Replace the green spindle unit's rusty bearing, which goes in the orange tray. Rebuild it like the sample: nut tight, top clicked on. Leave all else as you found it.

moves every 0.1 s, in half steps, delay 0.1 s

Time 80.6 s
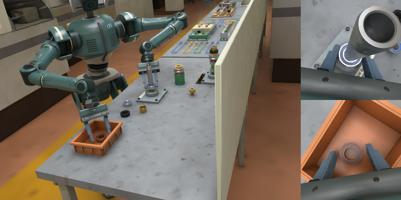C526 R435654485522588458411500454063e356598540 L485644576504577436400500493047e534582662

hold
hold
hold
R502504497
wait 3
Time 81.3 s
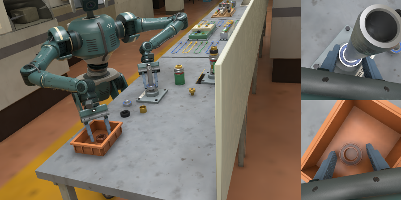C526 R436654485522588458411500454063e356599540 L485644576504577436400500493046e534582662

R504488498 L501520503
R504472498 L501514503
R503448499 L501510503
R502432504500498500496 L502504501507498499517
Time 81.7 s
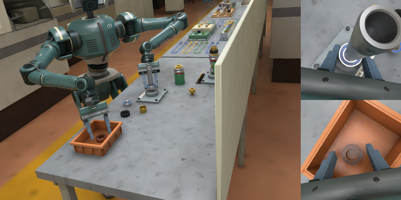C526 R436650484522588458411500454063e356598540 L485644576504577437400500493046e534582662

R522432526498490499500
R542448551497480498500
R556468568495470497500 L500498500500500500500
R557486574496466495500
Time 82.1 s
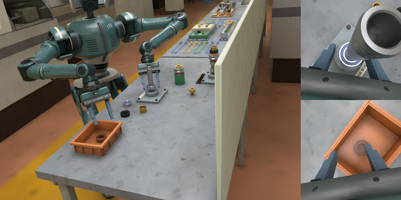C526 R442637492527587459416500445059e356593539 L485645576505579439400500492063e534581661

R557496574496464495500e507498499
R555500570496464495500
R552504566496464495500
R549506564497464494500 L500498500
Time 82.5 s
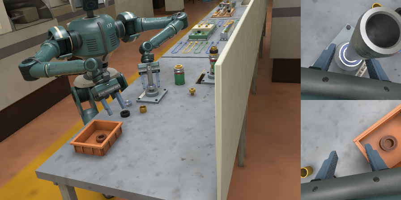C526 R453636508540585464433500425059e357592539 L485645576505579439400500492063e534581661

R550506565497464494500 L498486499
R551506568497464494500 L498470499
R552508571498464495500 L500448500e500464509
R553512573498466495500e525510500 L502428501e498452512
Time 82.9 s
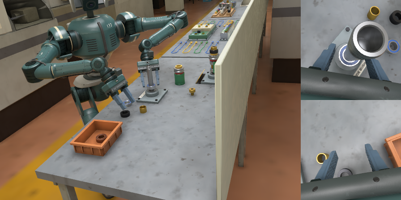C526 R464637522551582474456500410059e360595539 L485641576505579439400500492063e534579661

R555516577499468493500e531510502 L500416500e497450514
R553516573498472495500 L500414500e497454517
R540520555499480497500 L500412500e492454514
R522520533499488497500 L503414502500500500521e494458519
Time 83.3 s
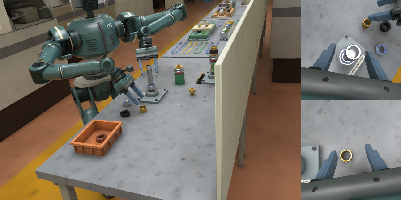C526 R475640538559580486477500403059e367597539 L485623576505579439400500492063e533569664

R508520514 L519426515500496500500
R502518504 L539442533500492500500
L559476554500486500500
L574504567500482500500
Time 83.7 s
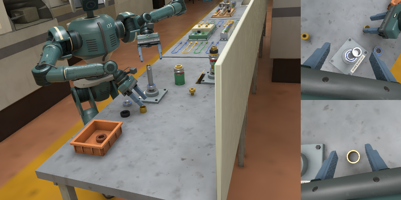C526 R477644541560579488480500402059e369600540 L490608581507579439401500489084e533563672

R500500500 L580522573500478500500
L580530573500476500500e497540602
L579534572500478500500e487542596
L576534568500478500500e482544593
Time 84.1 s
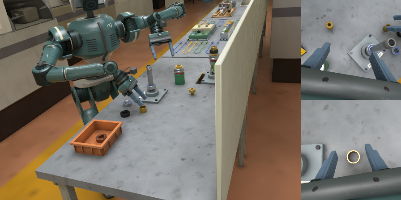C526 R477644541560579488480500402059e369600540 L507613596517578440404500473084e534571693

L573538566502480501500
L563538559502484501500
L545536542500488500500
L527530525
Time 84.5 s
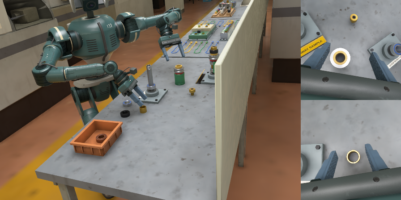C526 R477644541560579488480500402059e369600540 L522621610524579443408500460084e529580712

L512524511501498498500
L503516502
hold
L500504500
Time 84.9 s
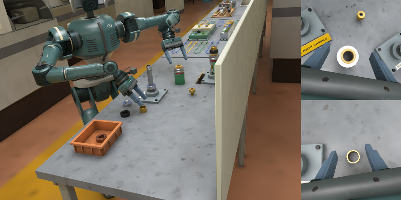C526 R477644540560579488480500402059e369600540 L525625612526579444409500459084e527583716

hold
L500500500
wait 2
R499500502
hold
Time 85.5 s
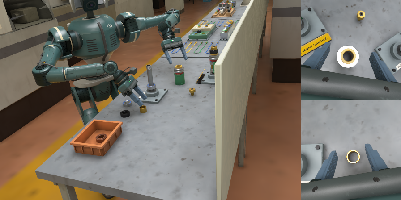C526 R477644541560579488480500402059e369600540 L525625612526579444409500459084e528583716

hold
hold
R498512499500500500492 L500510500500500500492
R498524499500500500488 L500524500500500500488
R498540499 L500544500
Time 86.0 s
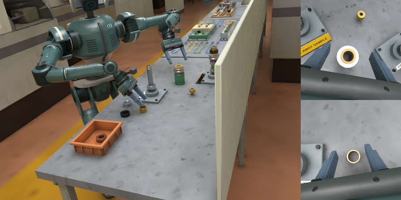C526 R477645541560579488480500402052e369601540 L525626612526579444409500459079e528583716

R499546502 L500560500
R499540502 L500572500
R500526500500500500460 L500576500
R501512498500500500460 L500564500
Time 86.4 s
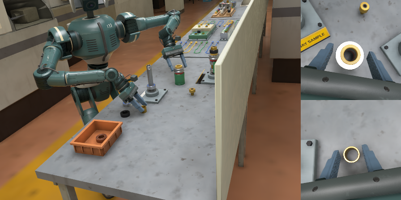C526 R477654541560579488480500402047e369605541 L525638612526579444409500459072e528585715

R500504500500500500462 L500550500
L500534500
R500498500 L500522500500500500460
R500486500 L500510500500500500460
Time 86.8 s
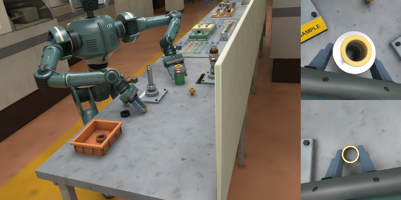C526 R477655541560579488480500402031e369606541 L525649612526579444409500459072e529586713

R502470501 L500504500500500500460
R501440503 L499500502500500500460
R502416505500498500500 L499498502500500500490
R505398512500496500500e503448490 L499488502500500500490
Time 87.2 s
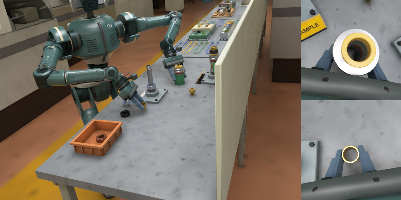C526 R477649541560579488480500402031e369603541 L525651612526579444409500459058e529586712

R507394520e509442492 L500472500500502500490
R510394531501496498500 L499440497500508500500
R511398541501496498500 L498418496500514500500
R514406556500496500500 L497398494498520499500
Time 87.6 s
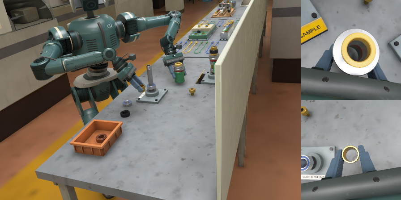C526 R478627545561579489482500402031e371592539 L525645612524579444408500461058e528585714

R519418568500496500500 L498394492498524499500
R523434582500494500500 L500392488498528499500
R524448592 L501394482500528500500
R524470596500496500500 L502400476500524500500
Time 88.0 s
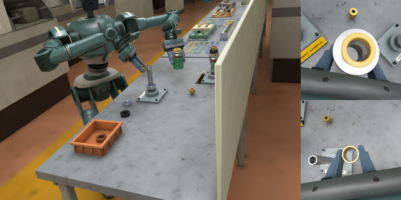C526 R481610559561579491486500401031e379583540 L524624610514579440403500477058e527584718

R522486591 L502414471498520499500e514472467
R517502567 L504440472498512499500e511472469
R510510543 L503466479500506500500e508478477
R505518519 L501484489
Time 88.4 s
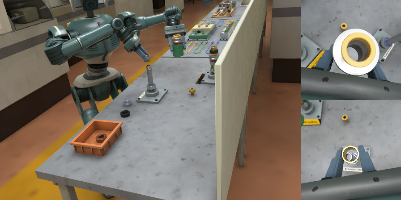C526 R486606577561579492487500401031e390579543 L525606605505579439400500492058e529578712

R502514505
R499508502
L500498500
hold
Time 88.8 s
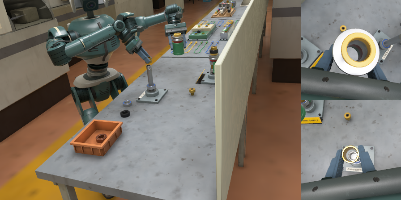C526 R487609580561579492487500401031e391580543 L525605603504579439400500493058e530577710

hold
R498500499
hold
L499498502
R498500499
L499498502
hold
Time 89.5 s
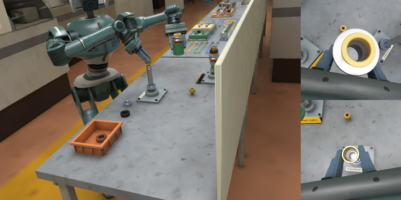C526 R486609580561579492487500401031e391580543 L525605603504579439400500493058e530577710

hold
R500506500
R499512502
R497516501
R498520499
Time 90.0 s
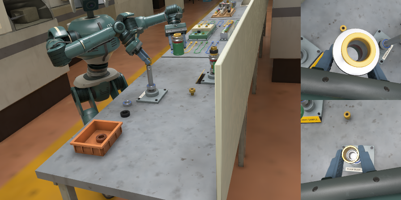C526 R486611580561579492487500401031e391581543 L525605603504579439400500493058e530577710

R500528500
R500538500
R500552500
R498566499e494530499
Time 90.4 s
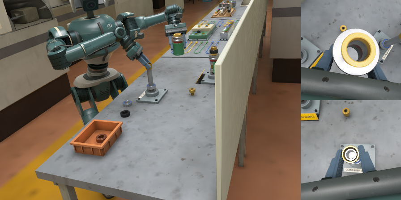C526 R486618580561579492487500401031e391585543 L525605603504579439400500493058e530577710

R497574501
R497572501
R498562499
R498546499
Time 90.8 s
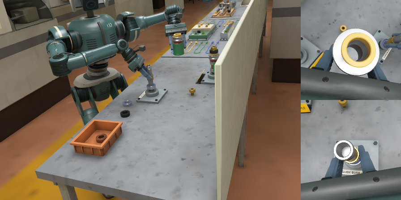C526 R486633580561579493488501401031e390592543 L525605603504579439400500493058e530577710

R497532501
R497522501
R498510499
hold
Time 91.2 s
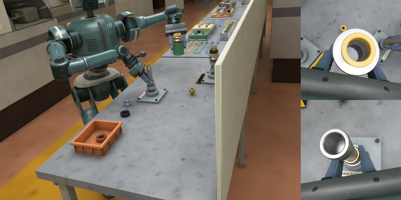C526 R486638580562578493488500401031e389597544 L525605603504579439400500493058e530577710

R498506499499500502500
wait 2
R498504499
R498502499500500500517
hold
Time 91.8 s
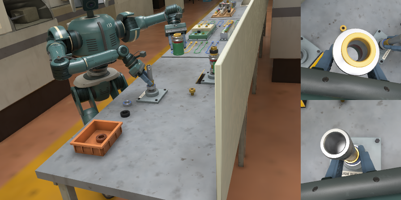C526 R486638580561579492488500401031e389597544 L525605603504579439400500493058e530577710

hold
hold
R500496500
R500484500
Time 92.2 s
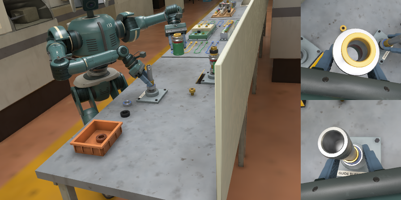C526 R486639580561579492488500401048e389597544 L525605603504579439400500493058e530577710

R500466500
R500442500
R499422502e505450496
R499410502
